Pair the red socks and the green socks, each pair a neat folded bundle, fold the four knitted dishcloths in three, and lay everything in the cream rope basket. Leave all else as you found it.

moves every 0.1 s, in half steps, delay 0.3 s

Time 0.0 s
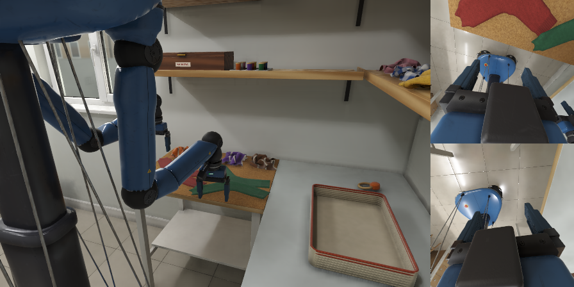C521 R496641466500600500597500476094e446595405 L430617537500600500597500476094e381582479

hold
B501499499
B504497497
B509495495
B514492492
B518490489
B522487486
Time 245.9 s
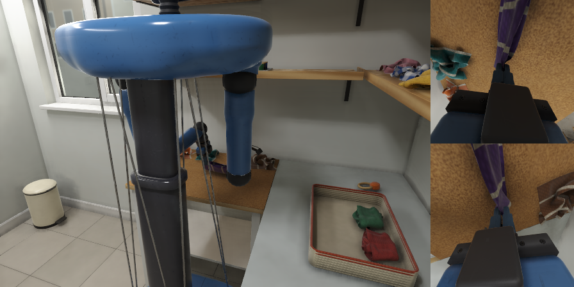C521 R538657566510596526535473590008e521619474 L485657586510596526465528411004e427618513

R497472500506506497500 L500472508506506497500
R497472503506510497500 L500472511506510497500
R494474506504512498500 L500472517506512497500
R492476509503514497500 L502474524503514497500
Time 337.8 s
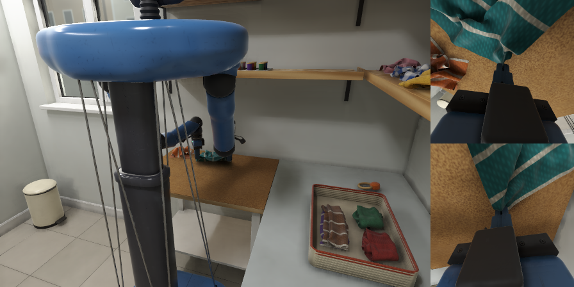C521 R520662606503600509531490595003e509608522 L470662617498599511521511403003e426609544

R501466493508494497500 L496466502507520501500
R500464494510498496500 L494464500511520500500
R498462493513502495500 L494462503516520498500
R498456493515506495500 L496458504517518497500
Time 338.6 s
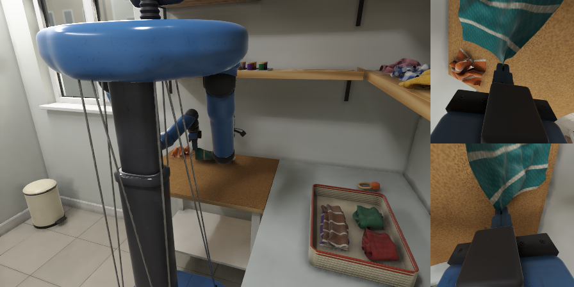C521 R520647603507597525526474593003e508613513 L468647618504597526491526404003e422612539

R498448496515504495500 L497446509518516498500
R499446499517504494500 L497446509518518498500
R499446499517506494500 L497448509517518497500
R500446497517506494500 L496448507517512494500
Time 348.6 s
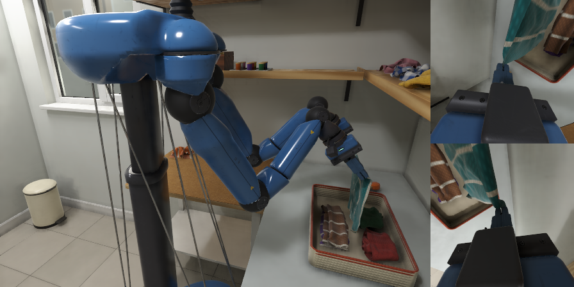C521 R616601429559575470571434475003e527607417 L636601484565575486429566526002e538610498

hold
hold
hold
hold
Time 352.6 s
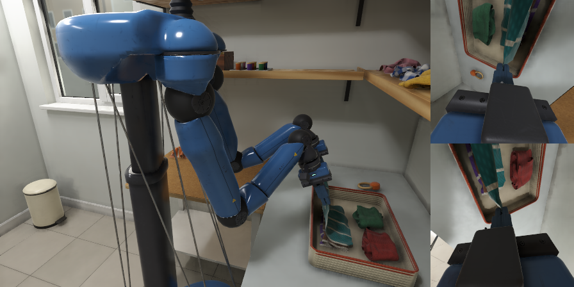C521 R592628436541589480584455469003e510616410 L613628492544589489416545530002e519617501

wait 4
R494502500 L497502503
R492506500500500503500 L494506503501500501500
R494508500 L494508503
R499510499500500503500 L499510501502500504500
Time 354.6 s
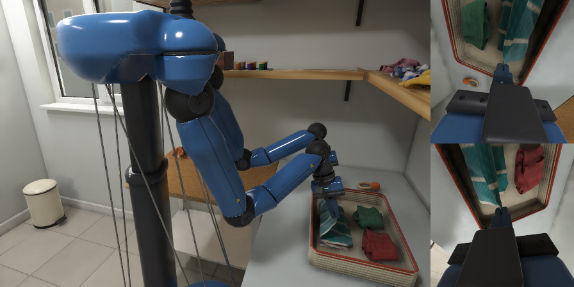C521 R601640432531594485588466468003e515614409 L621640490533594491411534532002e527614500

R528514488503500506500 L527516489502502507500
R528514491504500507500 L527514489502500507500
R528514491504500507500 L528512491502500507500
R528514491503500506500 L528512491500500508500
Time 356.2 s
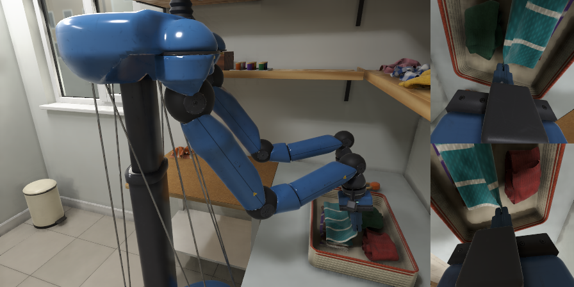C521 R617648427519598493592479466003e530607408 L637648484519598493408521533002e547603496

R497512500 L497512500
R496510502 L497512500
R496510502 L496510502501500501500
R496510502501500501500 L494510503
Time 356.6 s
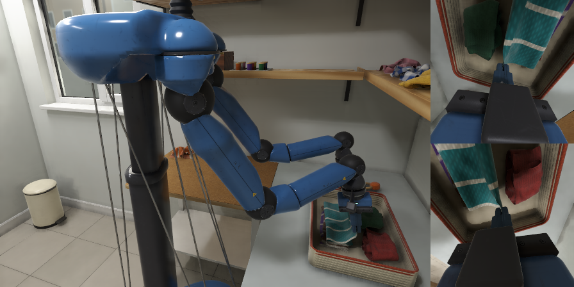C521 R616649427519598493592479466003e530608408 L637649484519598493408521533002e547604496

R494508503 L493510502501500501500
R492508503500500503500 L492510503500500503500
R489508503 L489508503502500504500
R489508503501500501500 L487508505
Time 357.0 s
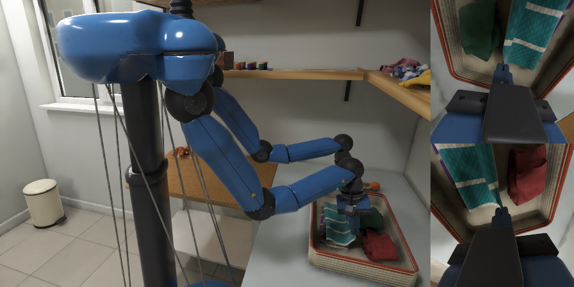C521 R615652427519598493592480466003e529608408 L636652484519598493408520533002e546604496

R489508503503500503500 L487508505500500503500
R487508505502500504500 L487506505500500503500
R485508505 L485506505502500504500
R483508506500500503500 L483508506
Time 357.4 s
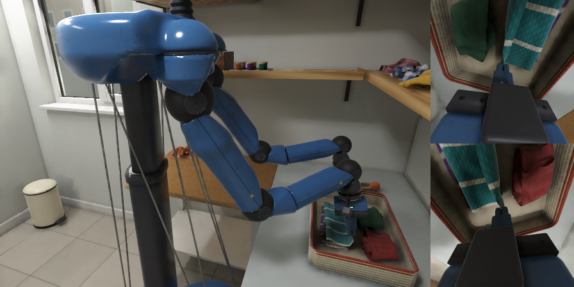C521 R613654428517598494592482466003e528609408 L634654485517598494407518533002e545605496

R483506506502500504500 L483508506502500504500
R483506506502500504500 L483506506502500504500
R483506506502500504500 L483506506502500504500
R482506508502500504500 L483508506502500504500
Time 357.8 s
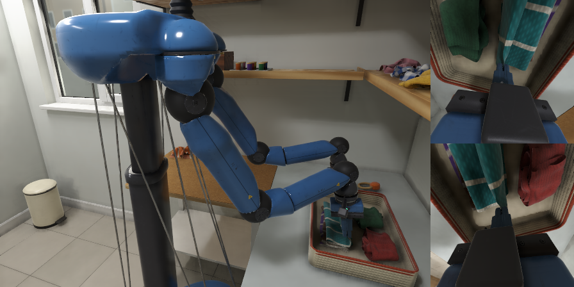C521 R610656429515599495593484466003e526610408 L630656486514599495407515533002e543606497

R480508506502500504500 L482506508502500504500
R480508506502500504500 L480506506502500504500
R480506506502500504500 L479506508503500506500
R479504508502498504500 L479504508
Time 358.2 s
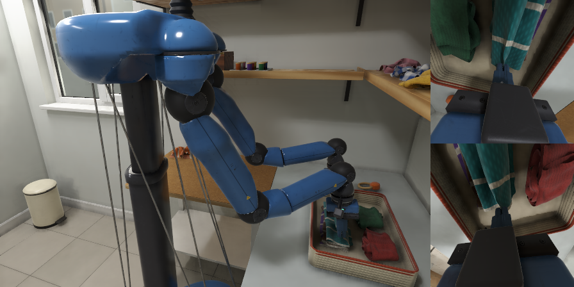C521 R606657431512599496593488466003e525611407 L627657488511599496407512533002e541607497

R480504506502500504500 L480504506502500504500
R485506505502500504500 L485506505502500504500
R492506503502500504500 L493506504502500504500
R500506500502500504500 L499508501
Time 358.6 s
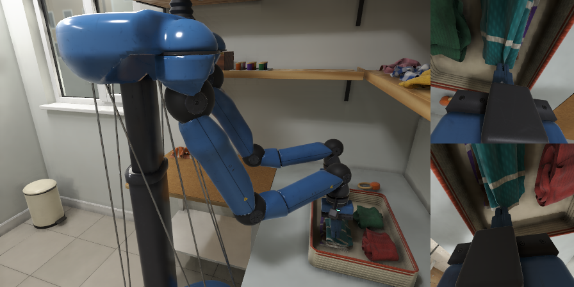C521 R602659432508600497594491466003e522612407 L622658489508600497406509534002e539609498

R506508497 L504508498500500503500
R506508497 L506506497
L504502498501500501500
L501500499
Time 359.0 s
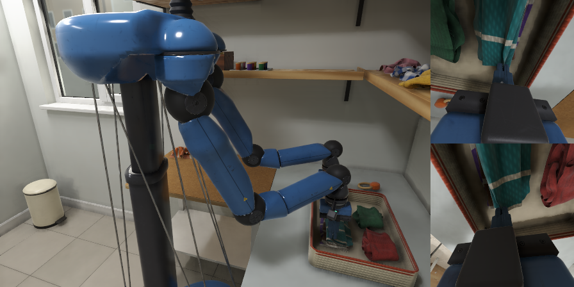C521 R601660432506600498594494466003e522612407 L621660490506600498406506534002e538609498

R500498500
hold
R500500500501500501505 L500500500500500500510
L499500501500500500506
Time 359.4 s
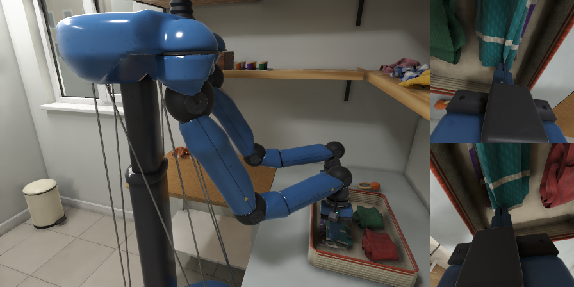C521 R601661432506600498594494466003e523612407 L622661489505600498406505534002e540608498

R499500501500500500512 L497500500500500500513
R496498502 L496498502
R496498502500500500509 L496498502500500500515
R496498502 L496498502
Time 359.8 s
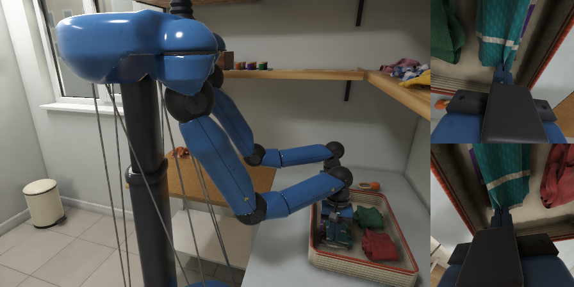C521 R601661432505600499594495466012e523611407 L622661490505600498406505534003e539608498

R494498503500500500504 L496498502500500500521
R496494502499500499500 L496494502
R496488502499500499504 L496488502499500499504
R496484502 L496484502
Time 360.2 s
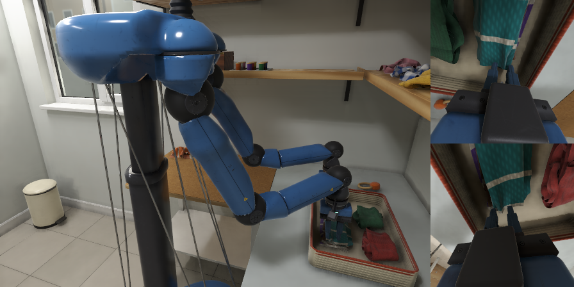C521 R600661433505600499594495466028e523612407 L621661490505600498406505534028e539609498

R497480500499500499500 L496480502500500497500
R499478499500500497500 L500478500500500497500
R501478499500500497500 L504478498500500497500
R506478497499500499500 L506476497499500499500
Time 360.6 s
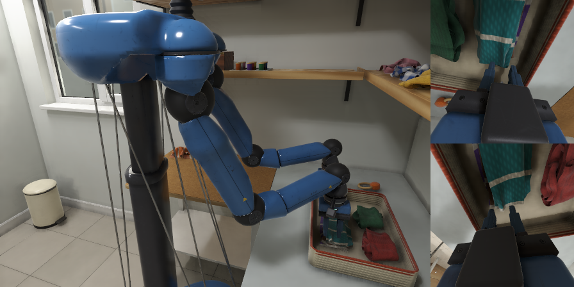C521 R599658433506600498594494466032e522612407 L620658490506600498406506534032e538609498

R511476497498500496504 L510476496499500499503
R515476495 L515476495500500497500
R517474494499500499505 L517474494500500497505
R518472492499500499500 L518472492497500497500
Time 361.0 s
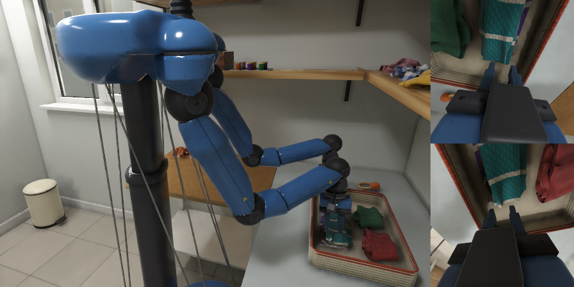C521 R600653432508600497594491466032e522612407 L621653490508600497406508534032e538609498

R521470492500500497500 L521472492
R525470491500500497500 L524470492500500497500
R525470491 L525470491
R515482495499500499500 L515482493
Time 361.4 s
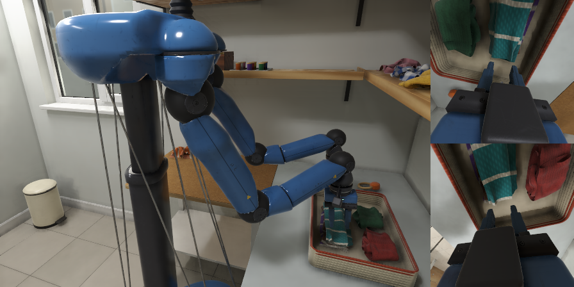C521 R604648431510599497594490466037e525610408 L624648488510599496406510534037e541608497

hold
hold
L499500501499500499500
hold
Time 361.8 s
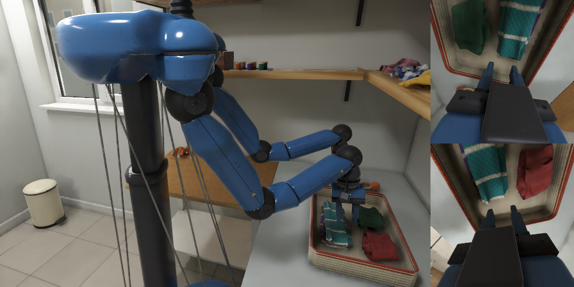C521 R609643430511599496593488466037e529608408 L629642487511599496406511534037e546604497

R503498497500498500500 L500498497
R517496488500492500500 L504496476500498500500
R529494481500484500500 L507494455501496501500
R536494476500480500500 L508492445501494501500
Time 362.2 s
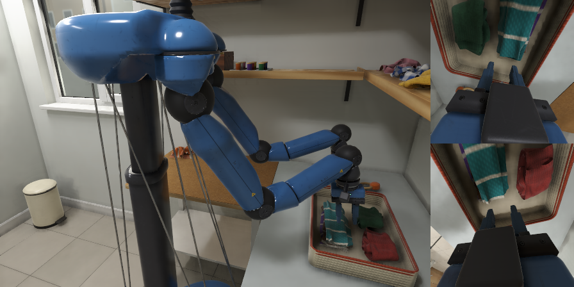C521 R608642430511599496593488467037e529608408 L629642487511599496407512533037e545605497

R538492478501480501500 L508492445500494500500
R538492478501480501500 L507492446500494500500
R538490478500480500500 L507492446500494500500
R536490479500480500500 L510490446500496500500
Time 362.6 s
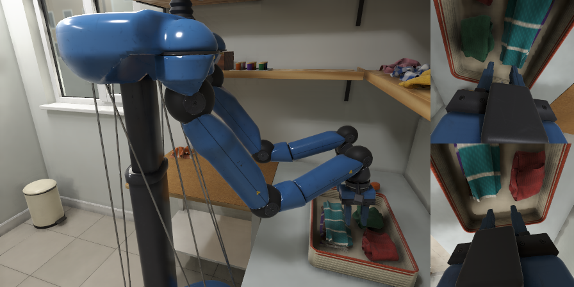C521 R615641425511599497597488478037e533606407 L631641477511599497405511530037e547603493

R536492479500480500500 L509492447499496501500
R536492476500482500500 L507492446499494501500
R535492478500482500500 L506494448501494501500
R521494487 L505494469
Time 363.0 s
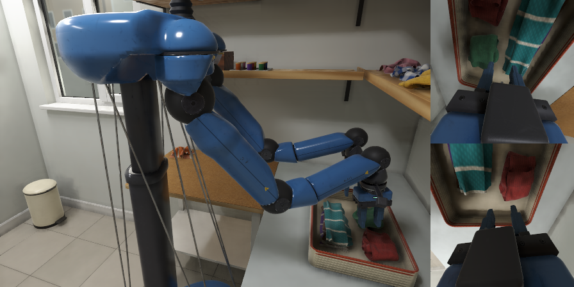C521 R623640421511599500599489494037e540601406 L633639465511599497404511527037e550600487

hold
L499498501499500499500
hold
hold
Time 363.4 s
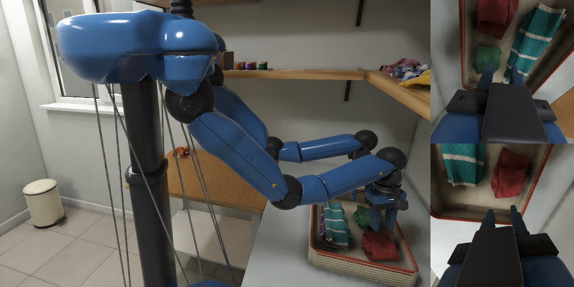C521 R629639417510599501599490503037e546597404 L634639456510600498403510524037e553596482

R500500500500498500500
B499501506
B497503516
R499498501 B496505527
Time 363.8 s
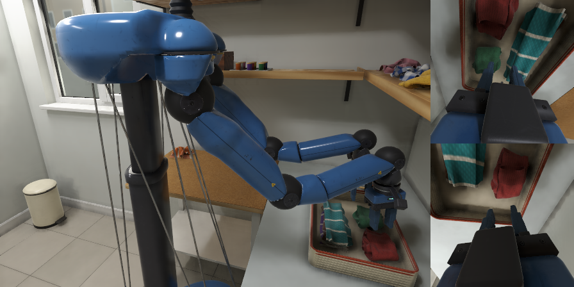C521 R629638417511599501599489504037e546597404 L634638457510599498403511524037e553596482

B494507538
L499498504 B492509548
B490511556
B489512563
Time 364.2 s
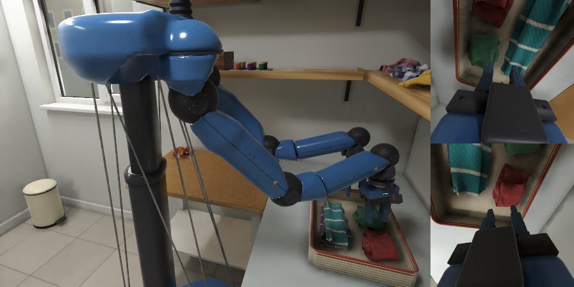C521 R630639428510599502599490510037e547597409 L632639468510599498402510518037e551596487

B488512569
B488513573
B487514576
B487514577
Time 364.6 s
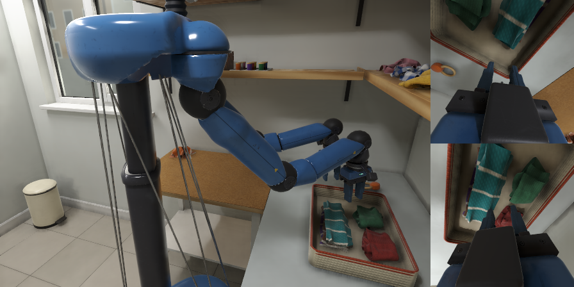C521 R627639463510599503595490528037e549597427 L621639502510599500401510500037e539596505

B487513576
B488513573
B489512568
B490511562
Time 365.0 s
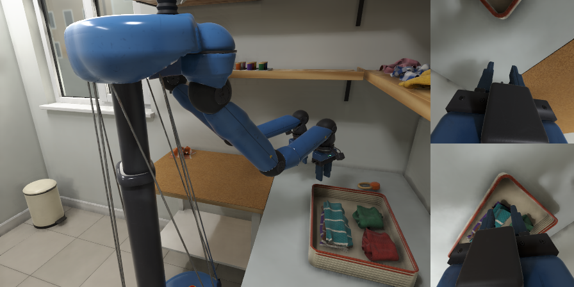C521 R614639505509599505586490549037e546597452 L599639543510599502403510476037e519596526

B491510554
B492508545
B494506536
B496505525
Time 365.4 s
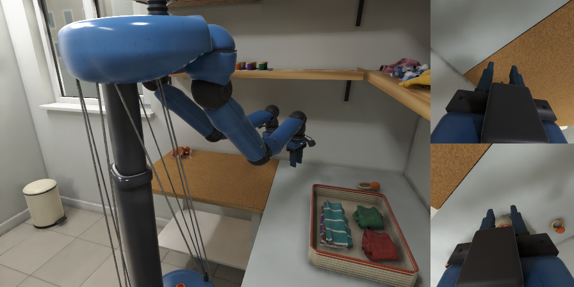C521 R595638539508599507574490566037e539597474 L573638572510599504410510457037e497596540

B498503514
B499501507
B500502509
B501505519
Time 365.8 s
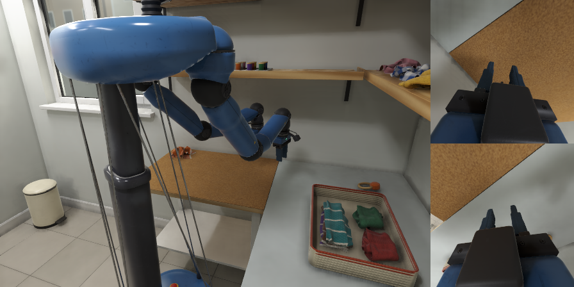C521 R583638553507599508568490573037e533597485 L558638585509599505415511449037e484596546

B501507531
B501509541
B501512550
B501514558
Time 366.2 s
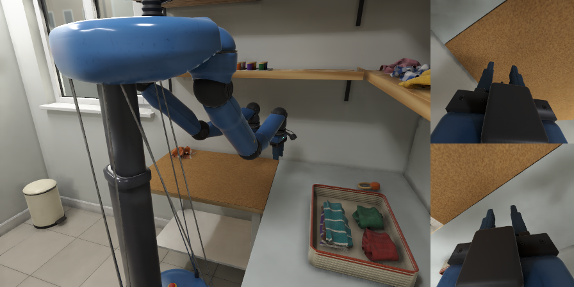C521 R579639560506599509564489576037e532597489 L553638590508599506417510445037e480596548

B501515565
B501516570
B501517575
B501517577
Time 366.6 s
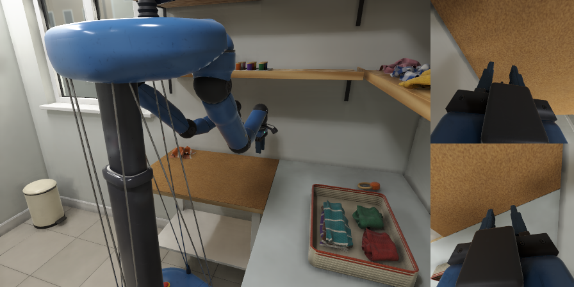C521 R557639585505599509551490585037e524597506 L527639611508599507427510432037e464596556

B501517577
B501517576
B501516572
B501515568
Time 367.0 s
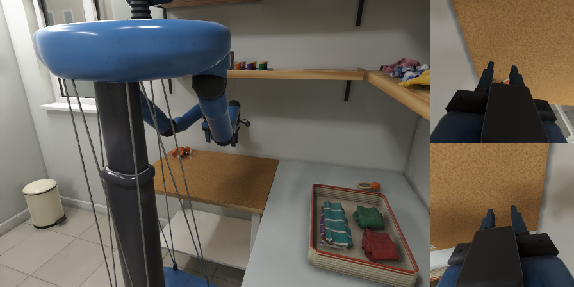C521 R522639613503599510530490595037e508597528 L486639631506599509445510417037e438596563

B501514562
B501513554
B501511546
B501508536
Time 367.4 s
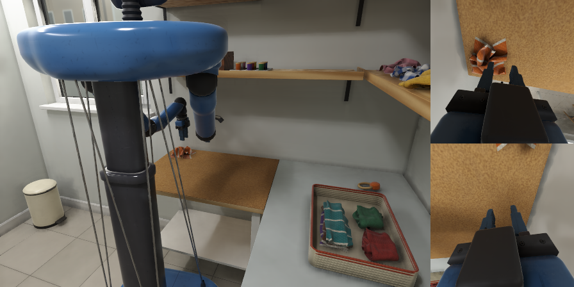C521 R488639630501599510511490599037e488597545 L449639640504599510462510408037e412596564

B501505526
B501503515
hold
hold
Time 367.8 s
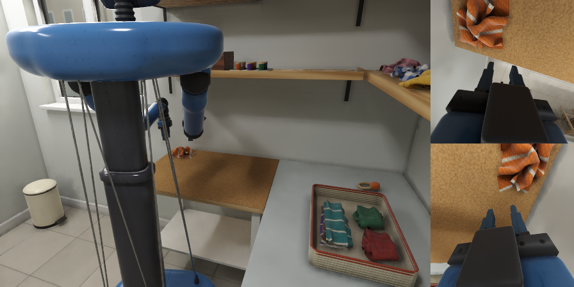C521 R458638638500599510496490599037e473597554 L419639642503599510477510403037e394596562

B500500500
R500506500e500508500 L500506500e500508500
R499522499e500524500 L499522499e500524500
R499538499e500538500 L499538499e500538500
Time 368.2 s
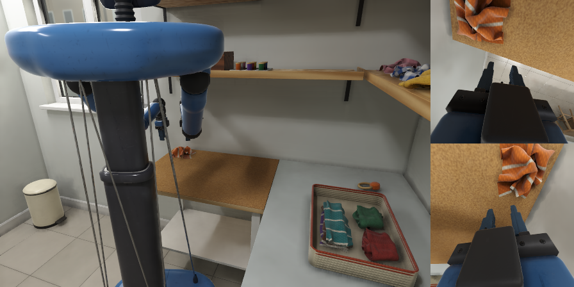C521 R455639639499599510494490599037e470597556 L416638642502599510478510403037e392596561

R500546500e500542500 L500546500e499542499
R501546501e500540500 L501546501e500540500
R500538500e500538500 L500538500e500540500
R499522499e499532501 L499522499e499532501
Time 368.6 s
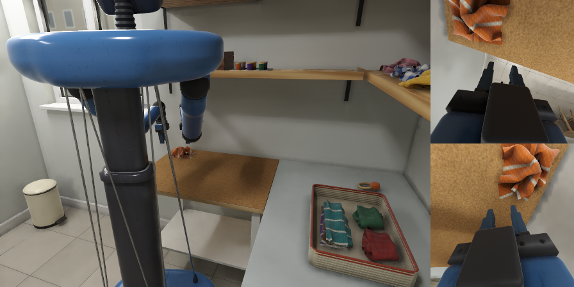C521 R455645639499599510494490599037e470602556 L416645642502599510478510403037e391601561

hold
L500498500
hold
hold
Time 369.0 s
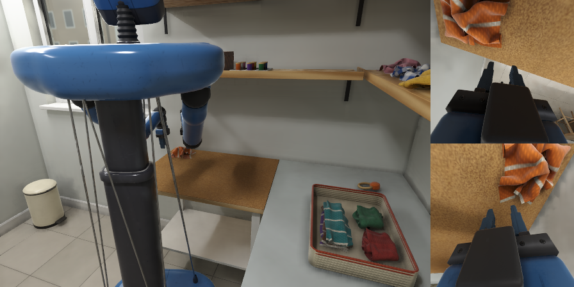C521 R455652639499599510494490599037e470610556 L416652642502599510478510403037e391609561

hold
R501512501497496500497 L503512503497494500497
R501524501496494499500 L506524508496490502500
R501528501496494499500 L509528511496488502500
R503530503496492499500 L509528511496488499500
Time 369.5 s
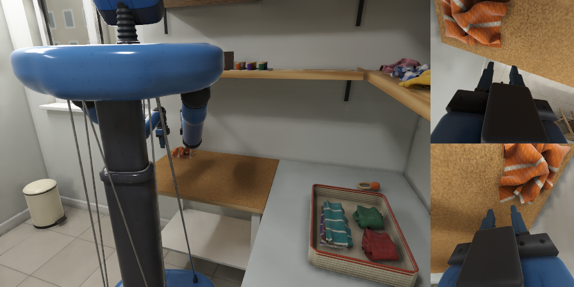C521 R455652639499599510494490599037e470610556 L416652642502599510478510403037e391609562

R503528503496492499500 L507528510496488499500
R501528501494492500500 L506528508496488502500
R501528501494492500500 L509526508496488502500
R501524501496494499497 L509526508496488502500
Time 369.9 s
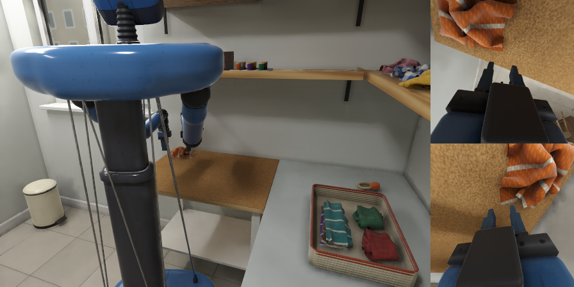C521 R456658639499600507489493599034e470609557 L417658645501600507487507401037e393606565

R501514501499496499497 L506514506497492500494
R501504499500498500497 L501504501
R500500497500500500497
L499498499
